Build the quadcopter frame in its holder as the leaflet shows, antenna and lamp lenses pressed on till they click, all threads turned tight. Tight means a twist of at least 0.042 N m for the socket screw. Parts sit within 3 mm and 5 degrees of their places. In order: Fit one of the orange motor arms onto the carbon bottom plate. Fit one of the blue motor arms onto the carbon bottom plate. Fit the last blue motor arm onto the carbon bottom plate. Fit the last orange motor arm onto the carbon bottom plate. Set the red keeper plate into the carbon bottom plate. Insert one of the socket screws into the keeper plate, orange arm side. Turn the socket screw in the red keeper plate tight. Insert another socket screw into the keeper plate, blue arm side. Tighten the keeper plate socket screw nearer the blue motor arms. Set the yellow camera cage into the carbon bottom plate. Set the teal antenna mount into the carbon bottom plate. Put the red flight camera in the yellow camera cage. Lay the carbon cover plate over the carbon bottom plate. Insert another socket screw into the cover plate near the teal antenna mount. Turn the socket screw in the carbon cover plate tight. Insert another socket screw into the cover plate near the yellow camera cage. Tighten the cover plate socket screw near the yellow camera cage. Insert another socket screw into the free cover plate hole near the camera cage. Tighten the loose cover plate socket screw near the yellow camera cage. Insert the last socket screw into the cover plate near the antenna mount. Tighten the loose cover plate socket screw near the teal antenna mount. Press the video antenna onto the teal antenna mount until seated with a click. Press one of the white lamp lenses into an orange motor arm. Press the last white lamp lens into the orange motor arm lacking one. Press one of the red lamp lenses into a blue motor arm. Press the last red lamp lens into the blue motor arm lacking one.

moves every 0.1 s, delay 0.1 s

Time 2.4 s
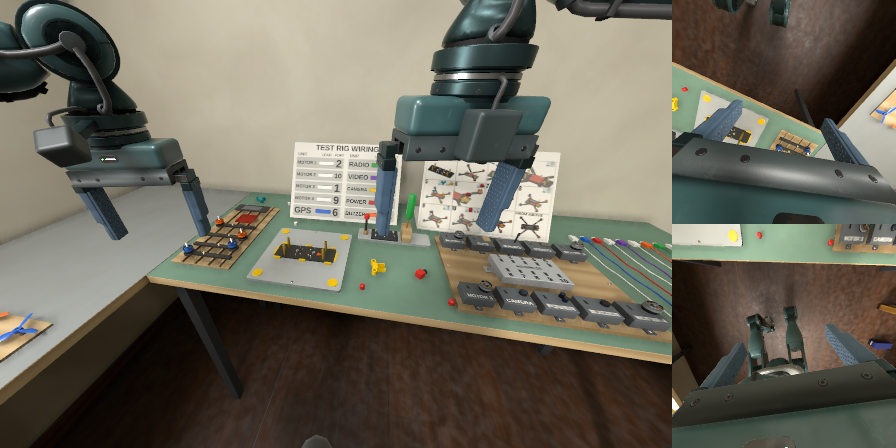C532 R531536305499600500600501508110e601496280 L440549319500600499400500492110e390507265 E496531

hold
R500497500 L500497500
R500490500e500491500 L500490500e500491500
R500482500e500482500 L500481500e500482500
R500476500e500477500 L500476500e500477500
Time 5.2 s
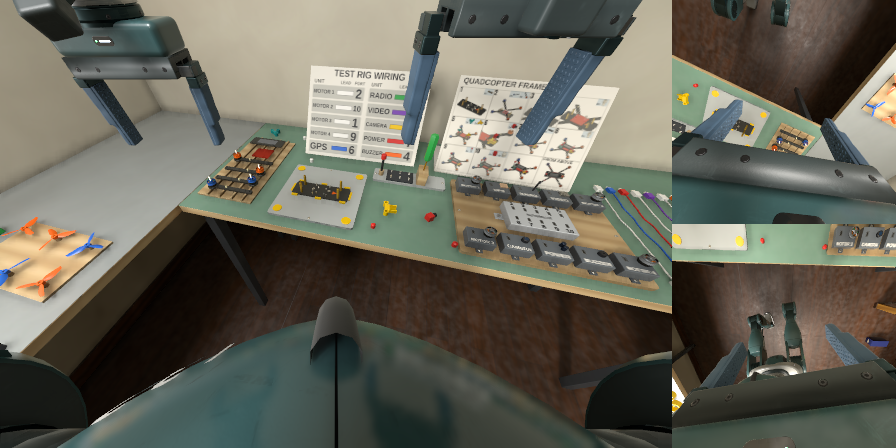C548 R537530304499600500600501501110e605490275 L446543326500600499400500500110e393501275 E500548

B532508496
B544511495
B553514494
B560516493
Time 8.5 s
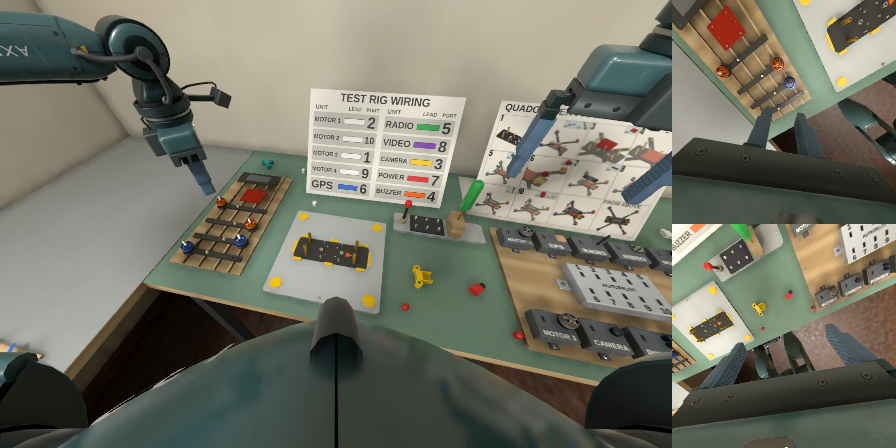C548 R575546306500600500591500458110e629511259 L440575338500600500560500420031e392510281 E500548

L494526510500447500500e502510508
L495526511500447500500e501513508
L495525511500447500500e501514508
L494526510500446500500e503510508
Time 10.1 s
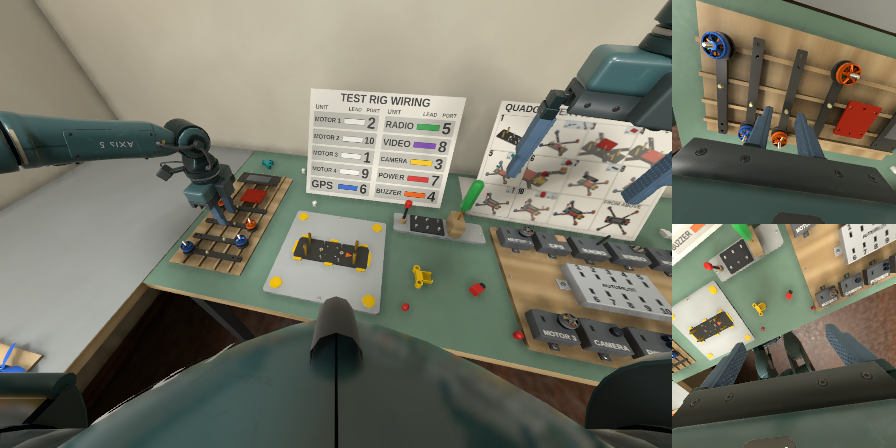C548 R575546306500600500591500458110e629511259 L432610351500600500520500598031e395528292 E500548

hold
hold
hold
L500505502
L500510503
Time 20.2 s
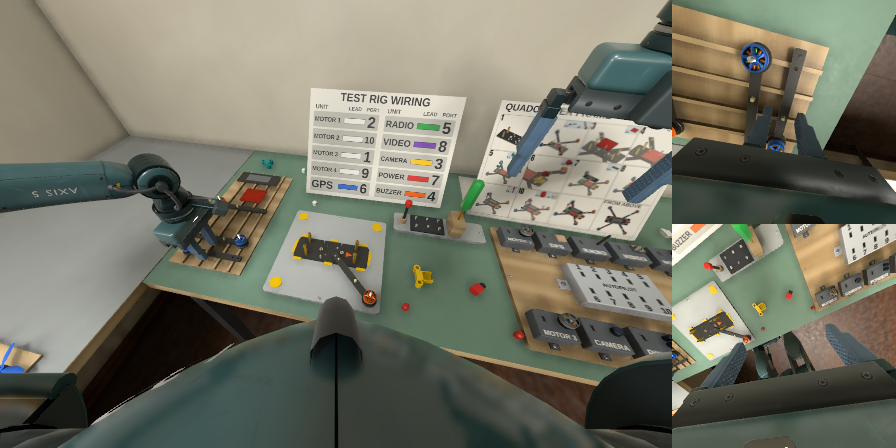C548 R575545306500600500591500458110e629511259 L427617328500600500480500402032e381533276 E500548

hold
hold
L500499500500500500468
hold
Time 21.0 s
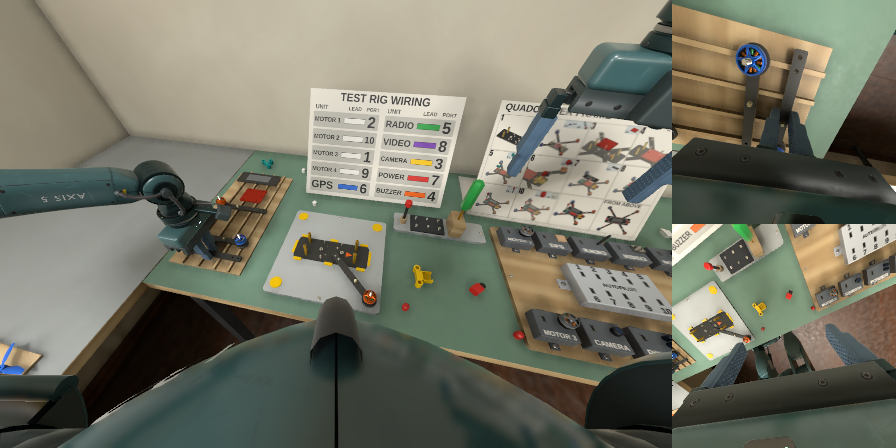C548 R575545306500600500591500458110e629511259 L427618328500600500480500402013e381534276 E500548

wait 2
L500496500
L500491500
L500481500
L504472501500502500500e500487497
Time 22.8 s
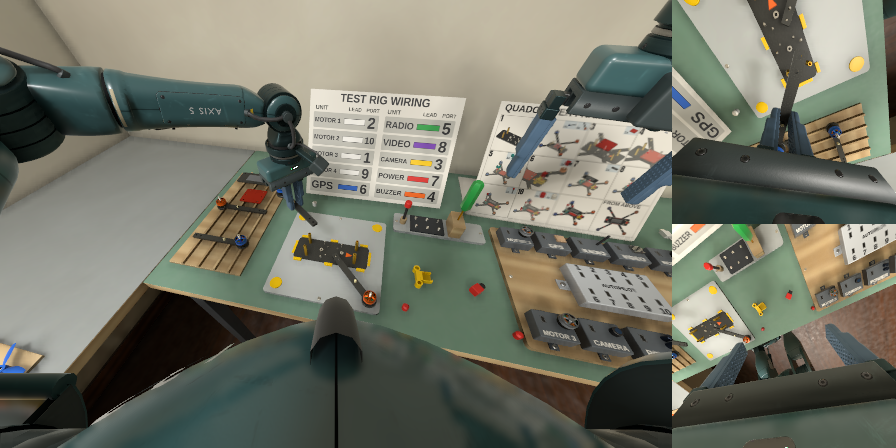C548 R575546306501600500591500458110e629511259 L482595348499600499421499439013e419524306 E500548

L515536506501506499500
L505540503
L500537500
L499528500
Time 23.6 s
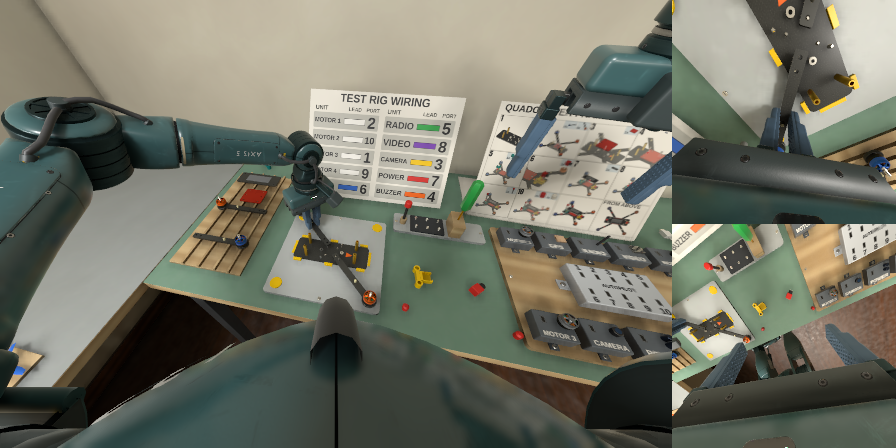C548 R575546306500600500591500458110e629511259 L488616350500600500416500445013e428536311 E500548

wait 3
L500500500
L501502500
L501504500
L500505500
L500506500
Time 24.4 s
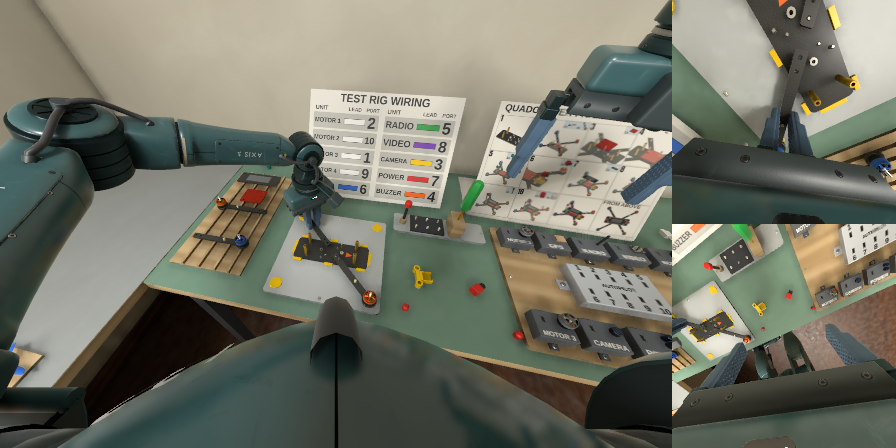C548 R575546306500600500591500458110e629511259 L488616350500600500416500445013e429536311 E500548

L500506500
L500506500
L500506500
L500505500
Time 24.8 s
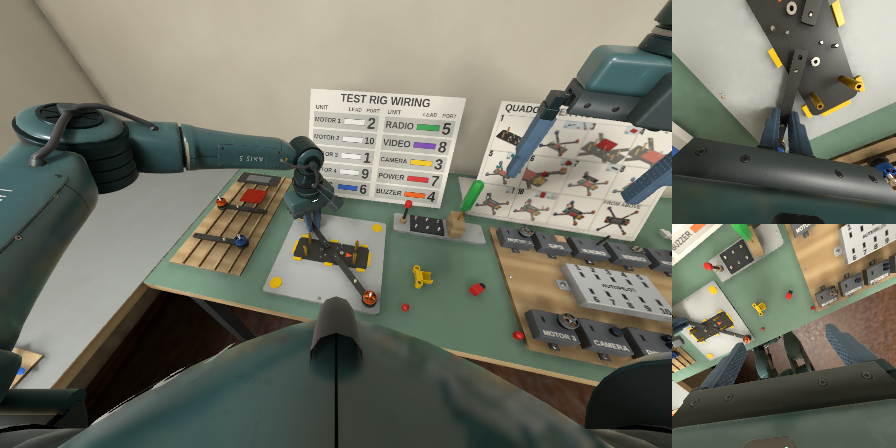C548 R575546306500600500591500458110e629511259 L488619350500600500416500445013e429538311 E500548

hold
hold
L500500500
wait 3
L500500500500500500511
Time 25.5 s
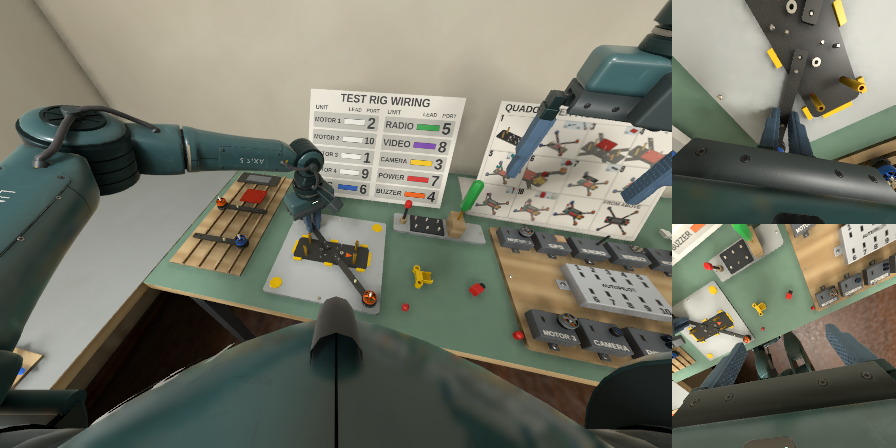C548 R575546306500600500591500458110e629511259 L488619350500600500416500445013e429538311 E500548

hold
hold
hold
hold
L500497500
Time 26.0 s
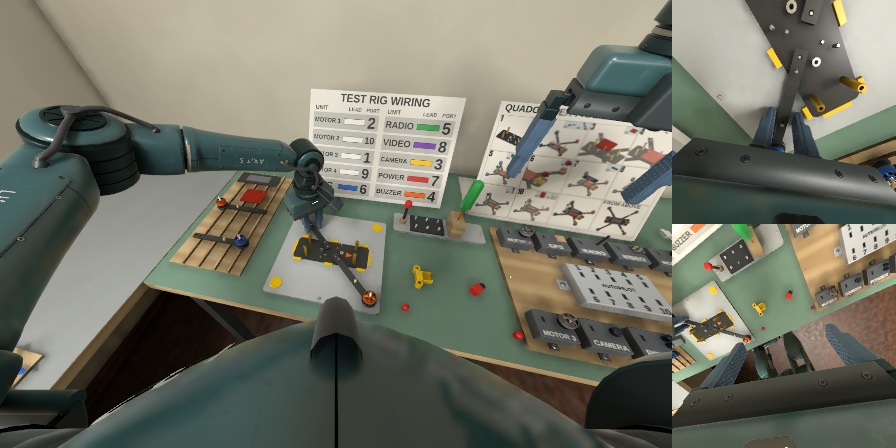C548 R575546306500600500591500458110e629511259 L488620350500600500416500445024e429538311 E500548

L500491500
L500481500500499500500
L499472500500497500508
L492473499500484500500
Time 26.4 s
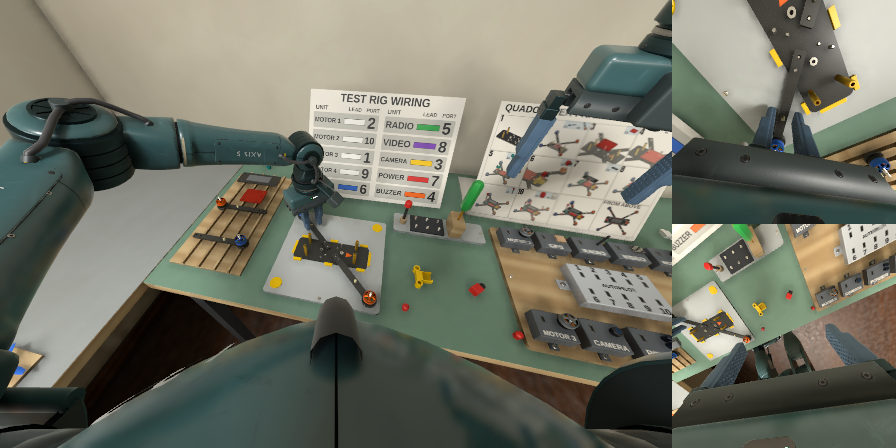C548 R575546306500600500591500458110e629511259 L488614350500600500417500444024e428536311 E500548

L482481497500467500500
L476490495500455500500
L474495495500451499500e478489491
L474498496500450499500
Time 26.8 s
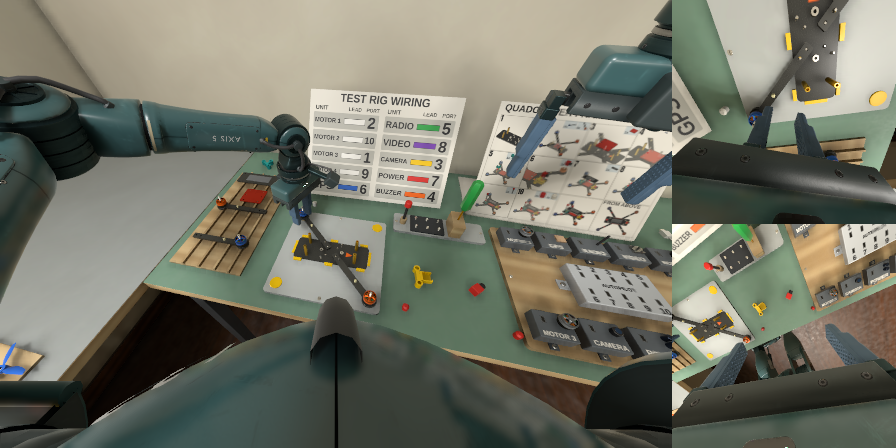C548 R575546306500600500591500458110e629511259 L481607348500600501452500412032e422531308 E500548

L474499496500450500500
L475499495500450500500
L475498495500451500500
L473498496500450500500e482491489
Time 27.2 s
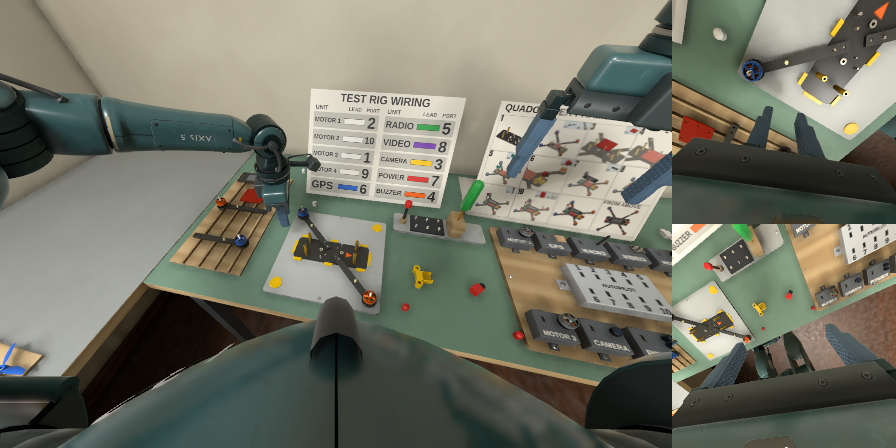C548 R575546306500600500591500458110e629511259 L470606346500600501522501402032e414528304 E500548

L474498496500450500500
L475498495500450499500
L474499495500450499500
L474499495500450499500
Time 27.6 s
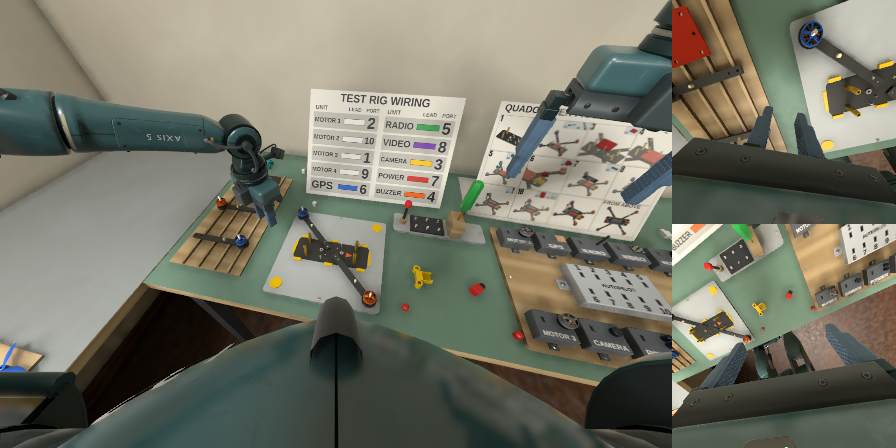C548 R575546306500600500591500458110e629511259 L459606344500600501580500440032e406525300 E500548

L475498496499450500500e485495488
L474498495499450500500e486492487
L474498496500450500500
L474499495500450500500
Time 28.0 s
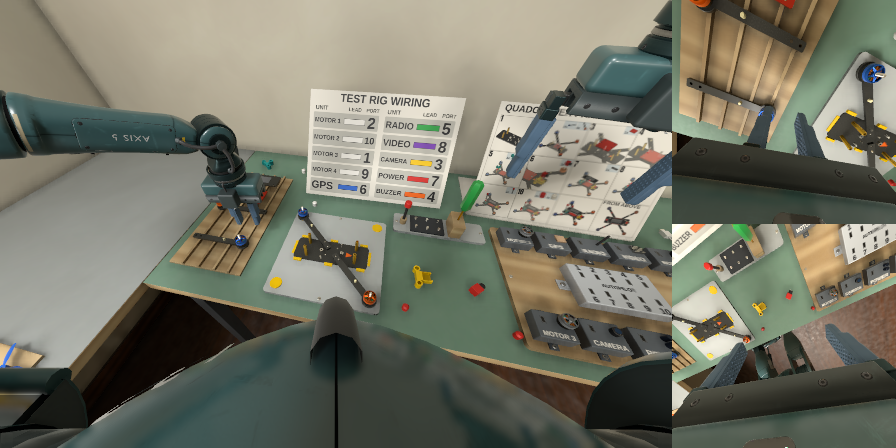C548 R575546306500600500591500458110e629511259 L449605343500600500600500507032e399523294 E500548

L474499495500450500500e481507485
L474499495500450500500
L474499495500450500500
L476502496500451500500
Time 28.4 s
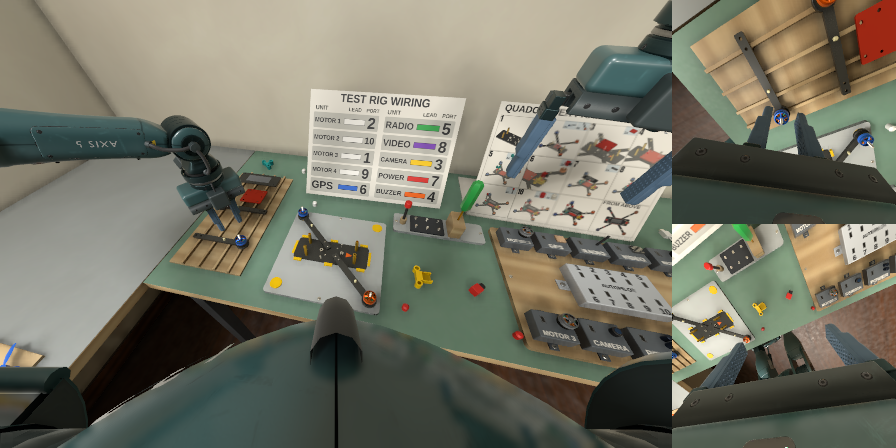C548 R575546306500600500591500458110e629511259 L438605341500600500570500571032e392524288 E500548

L477507496500455500500e486511487
L482515497500467500500
L490522498500482500500
L498519500500494500500
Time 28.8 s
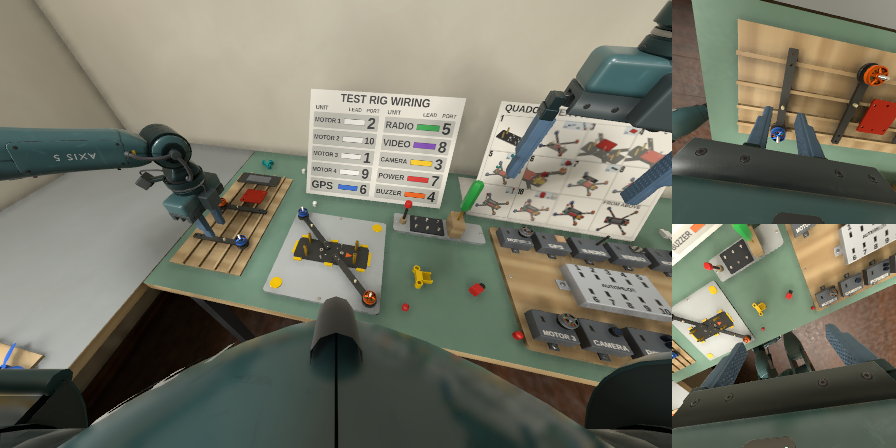C548 R575546306500600500591500458110e629511259 L430609339500600500523500597032e387528283 E500548

hold
L500502500
hold
hold
hold
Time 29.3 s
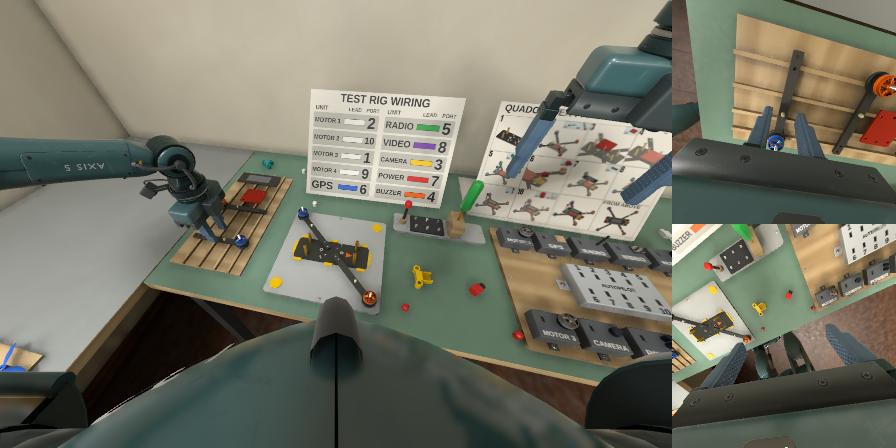C548 R575546306500600500591500458110e629511259 L430612339500600500520500598032e387530284 E500548

hold
L500506500
L500512500
L500516500
L500515500
L500510500
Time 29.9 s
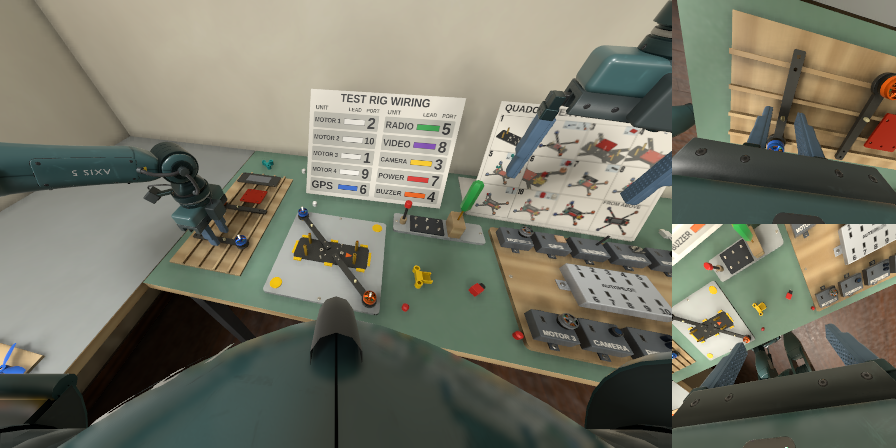C548 R575546306500600500591500458110e629511259 L430616339500600500520500598032e387531284 E500548

hold
hold
L500500500500500500468
hold
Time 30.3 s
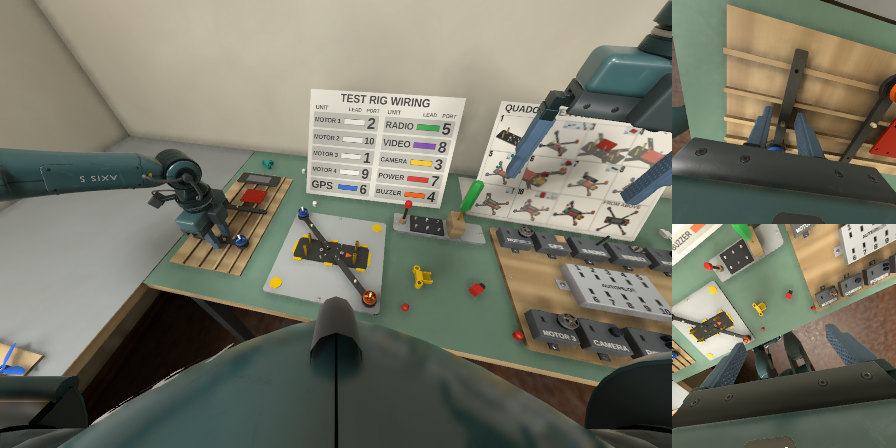C548 R575546306500600500591500458110e629511259 L430619339500600500520500598032e388532285 E500548

hold
hold
hold
hold
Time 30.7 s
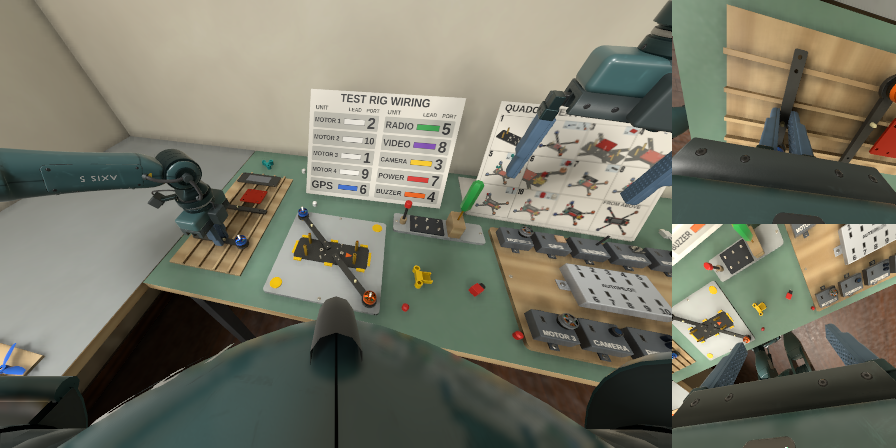C548 R575546306500600500591500458110e629511259 L430619339500600500520500598013e388532285 E500548

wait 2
L500496500
L501490500500501500500
L502480500500502500500
L505472498500506500500
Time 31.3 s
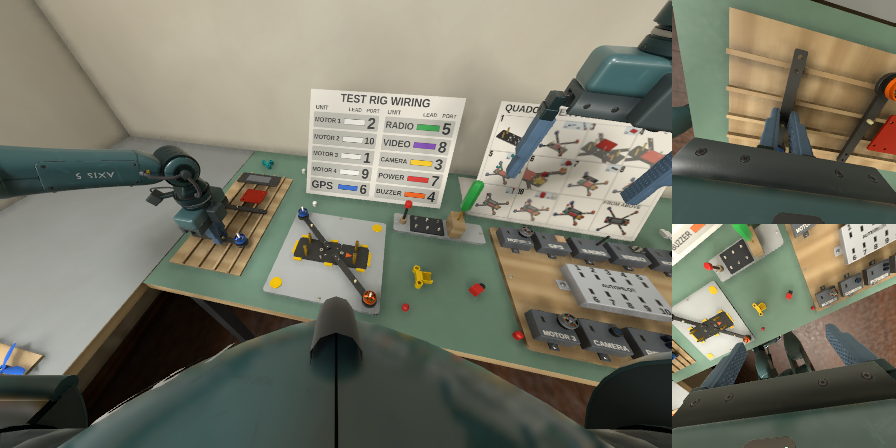C548 R575546306500600500591500458110e629511259 L430616339500600500521500598013e387532285 E500548

L516470494500521500500
L528475488500537500500e505488503
L536482485500546500500e510487508
L538486485500548500500e511491510
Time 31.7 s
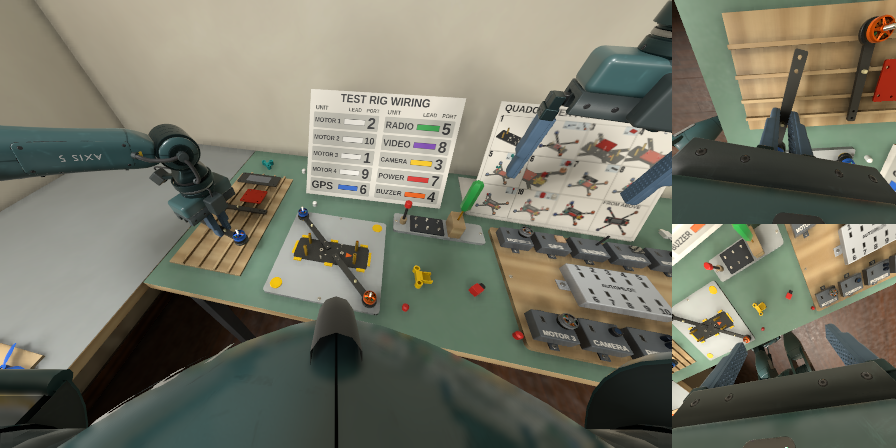C548 R575546306500600500591500458110e629511259 L438605336500600500555500584013e387527284 E500548

L538489485499549500500e512496512
L538489485499550500500e514495513
L538490484500550500500e517492514
L538489485500549500500
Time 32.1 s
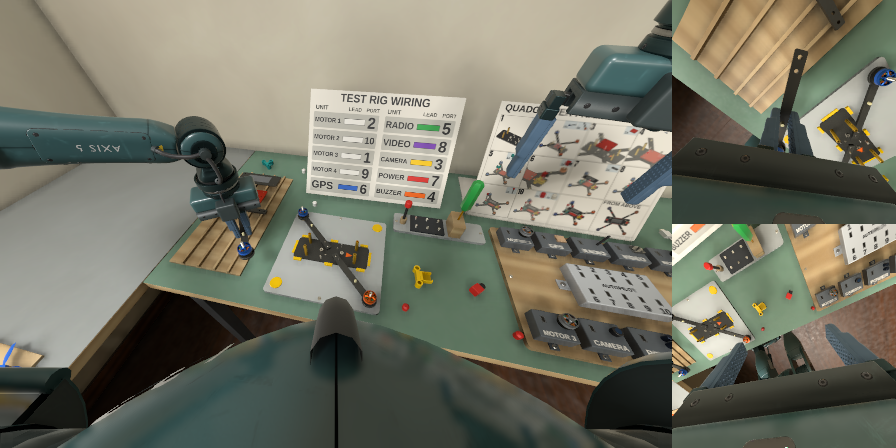C548 R575546306500600500591500458110e629511259 L453600329500600500596500527013e393524289 E500548

L538489485500549500500
L537490485500549500500
L537490485500548500500
L537493485500548500500
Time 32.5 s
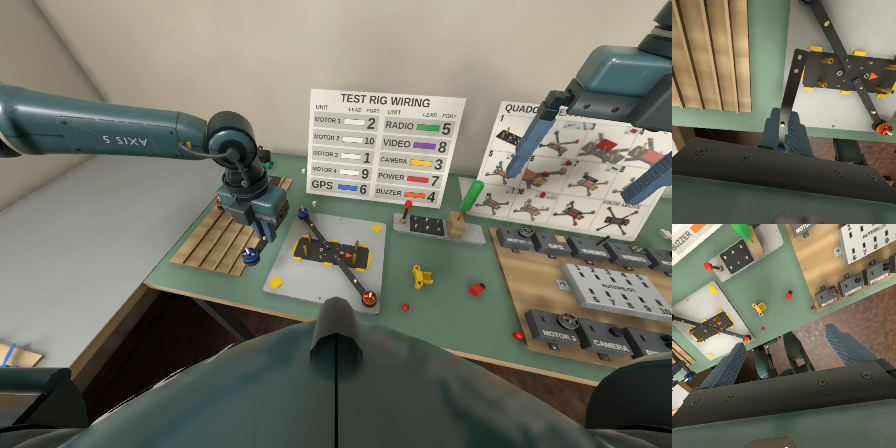C548 R575546306500600500591500458110e629511259 L469596323500600500591500459013e401522295 E500548

L532507487500542500500e525502516
L524523490500532500500
L513536494499518500500
L505540498
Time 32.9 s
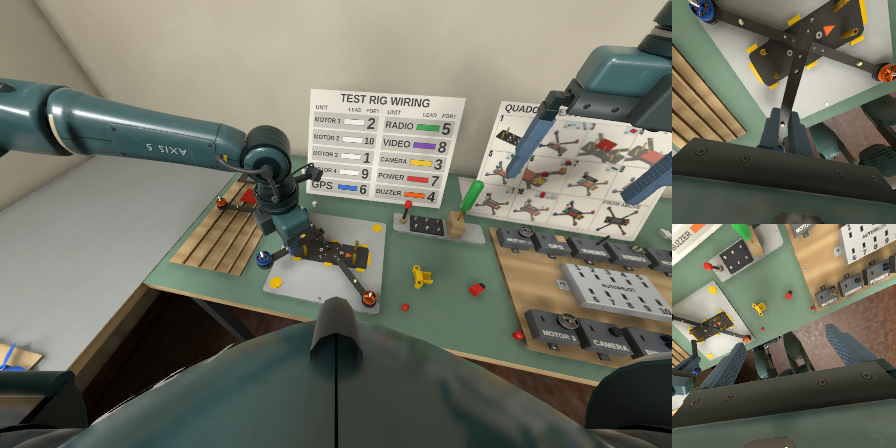C548 R575546306500600500591500458110e629511259 L481601318500600500557500418013e410523302 E500548

L500537500500501500500
L500529500
L500516500
L500505500
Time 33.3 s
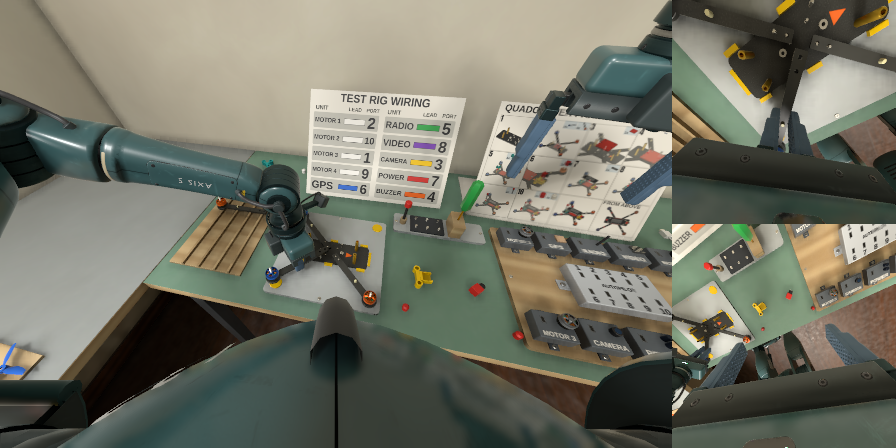C548 R575546306500600500591500458110e629511259 L482615318500600500555500416013e413531305 E500548

hold
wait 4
L500501500
L500503500
L500505500
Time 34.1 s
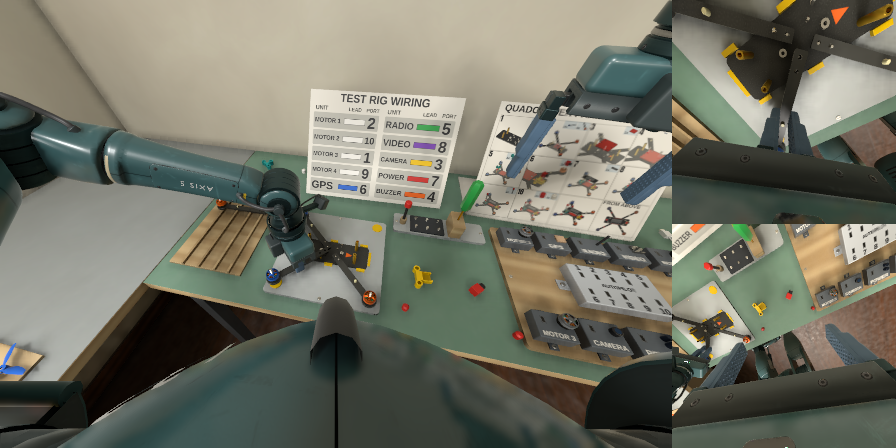C548 R575546306500600500591500458110e629511259 L481616318500600500555500416013e413532305 E500548

L500505500
L500506500
L500506500
L500506500
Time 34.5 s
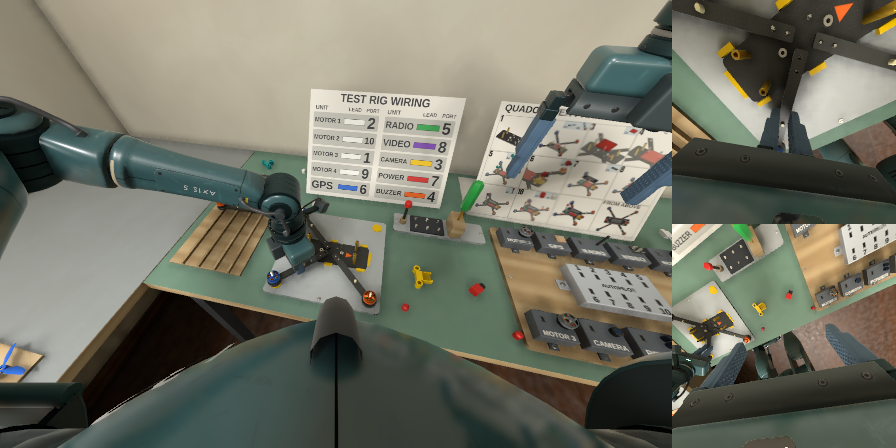C548 R575546306500600500591500458110e629511259 L481618318500600500555500416013e414533305 E500548

L500506500
L500505500
hold
L500500500
hold
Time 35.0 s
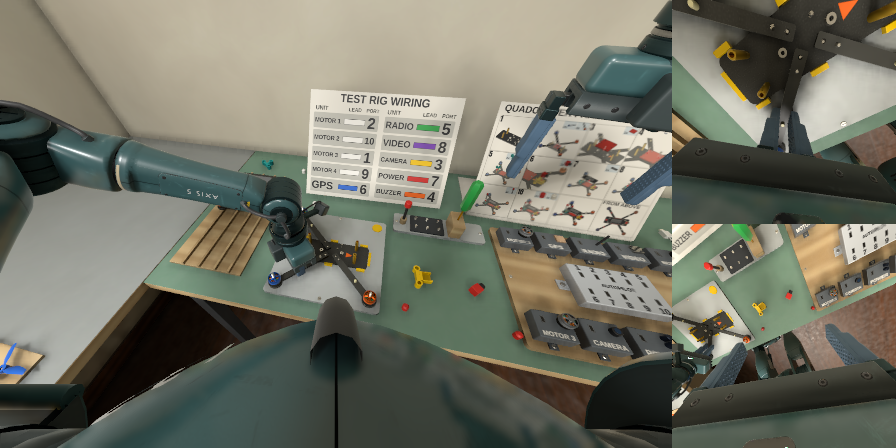C548 R575546306500600500591500458110e629511259 L482620318500600500555500416013e414534306 E500548

hold
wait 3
L500500500500500500511
hold
hold
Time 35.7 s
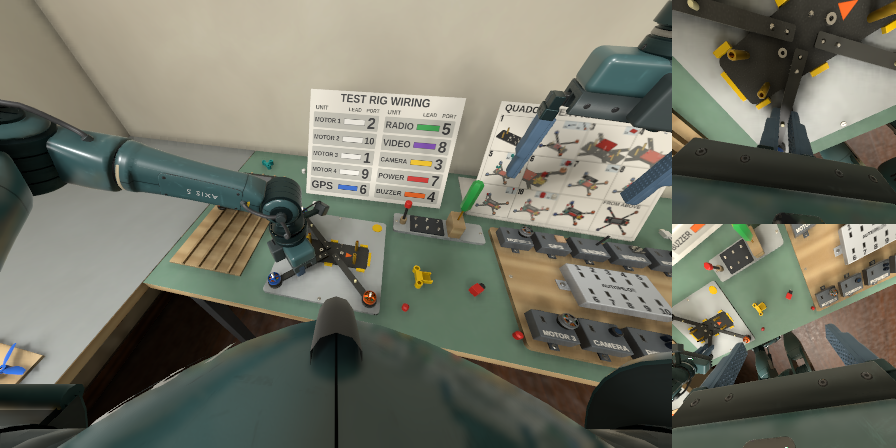C548 R575546306500600500591500458110e629511259 L482620318500600500555500416020e414534305 E500548

hold
L500497500
L500490500
L499482500
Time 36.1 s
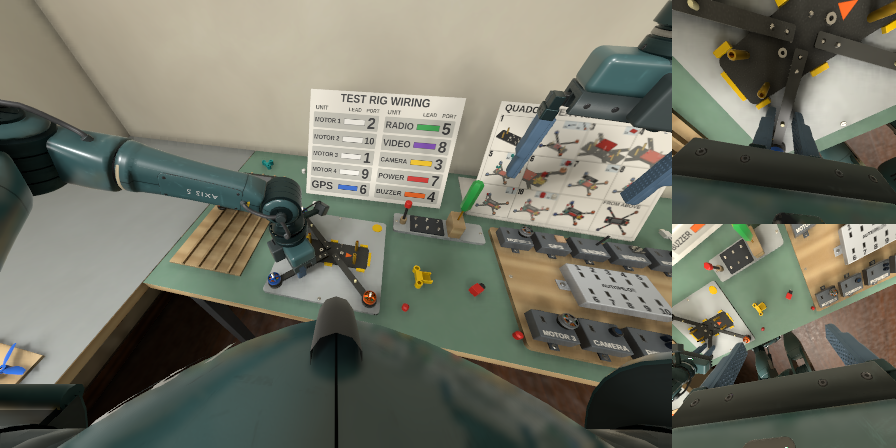C548 R575546306500600500591500458110e629511259 L482619318500600500555500416024e414534305 E500548

L498474500
L490466499500498500500
L475459498500495500500
L462457498500492500500
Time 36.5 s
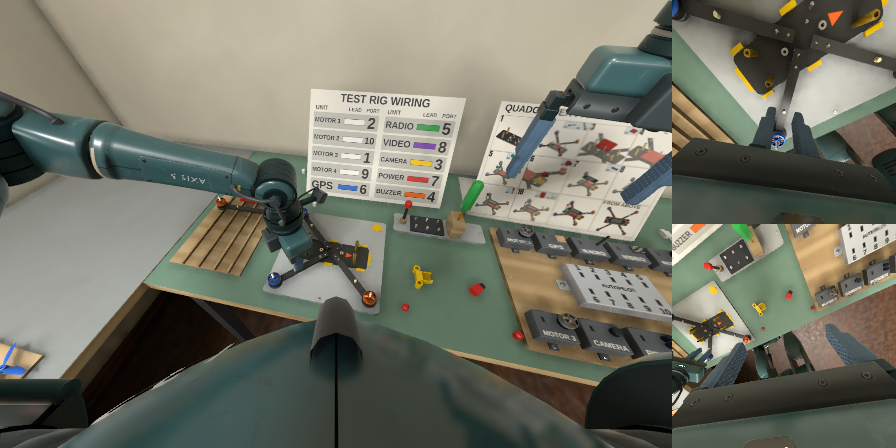C548 R575546306500600500591500458110e629511259 L480609318500600500556500417024e410529303 E500548

L456459497500491500500
L460466497500492500500e467487468
L468474498500493500500e475490473
L480484499499496500500
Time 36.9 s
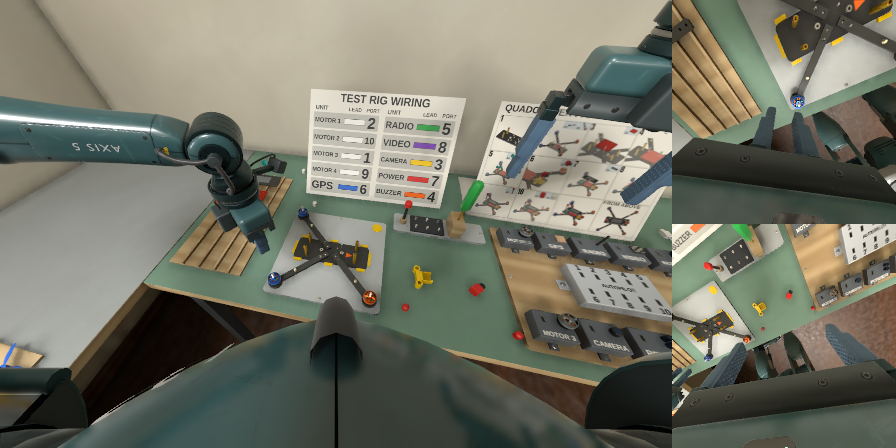C548 R575546306500600500591500458110e629511259 L464592317500600501565500424024e395522290 E500548

L491493500
hold
L500500500
hold
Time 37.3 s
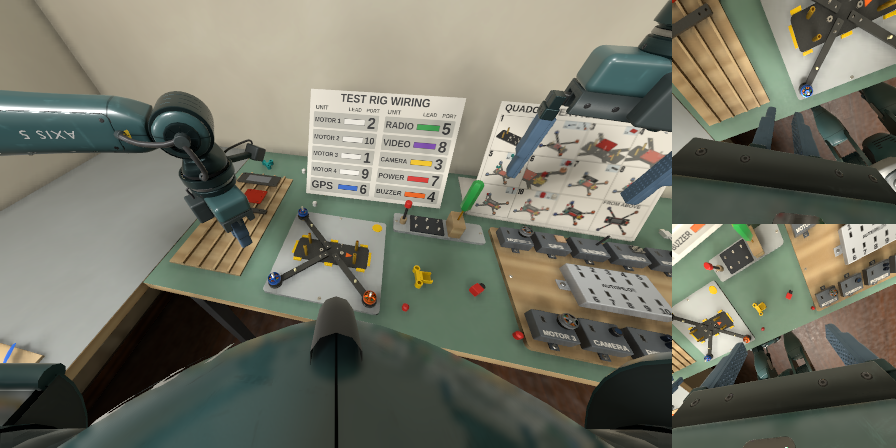C548 R575546306500600500591500458110e629511259 L459588317501600500567500426024e391521285 E500548

B501501499
B502505494
B505511486
B508517478
B512522471
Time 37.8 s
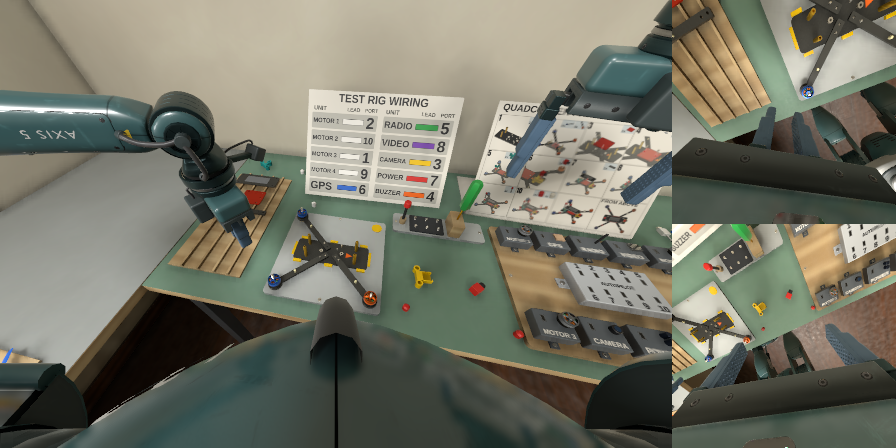C548 R575546306500600500591500458110e629511259 L458588317500600500567500426024e391521286 E500548

B514527465
B517531459
B518534455
B519535453
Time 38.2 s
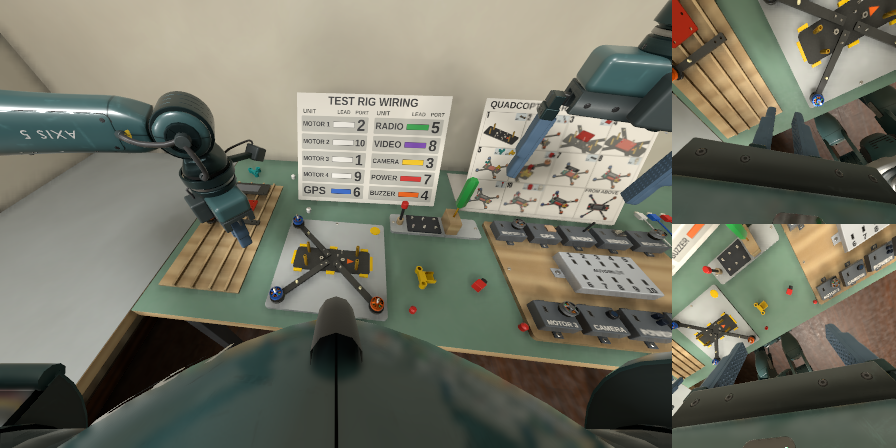C548 R575546306500600500591500458110e629511259 L458588317500600500567500426024e391521286 E500548

B520536452
B520536452
B520536452
B518533456
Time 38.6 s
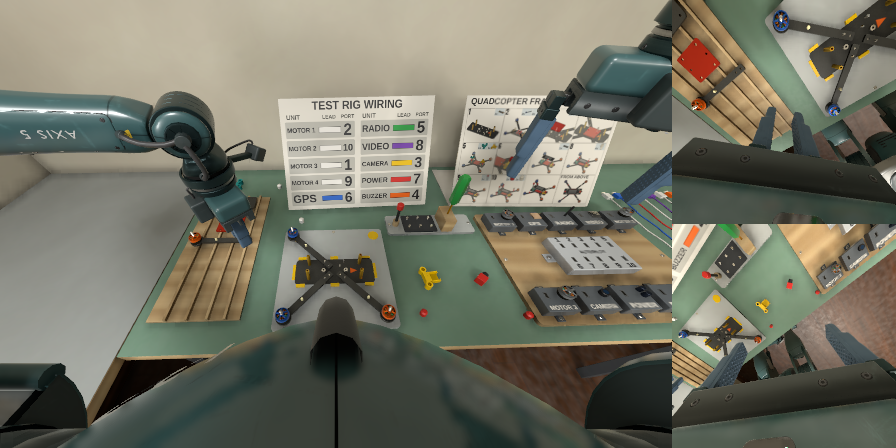C548 R575546306500600500591500458110e629511259 L459588317500600500567500426024e391521286 E500548

B516530460
B514526465
B511521472
B508516479
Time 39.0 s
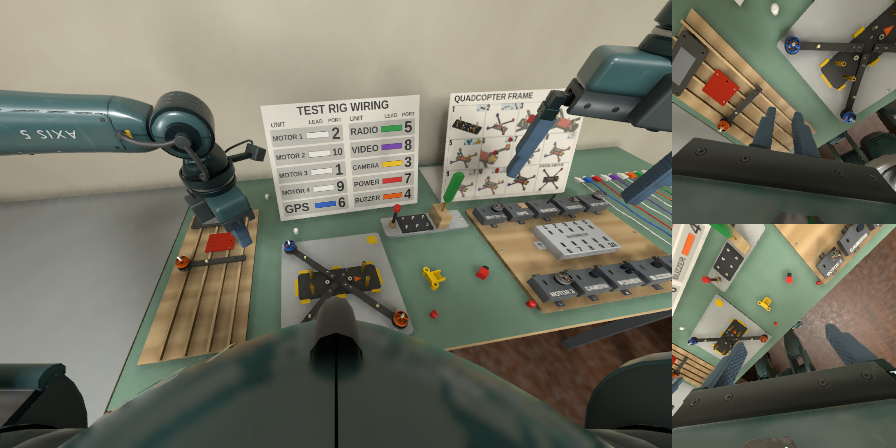C548 R575546306500600500591500458110e629511259 L459588316500600500567500426024e391521286 E500548

B505510487
B502504494
hold
hold
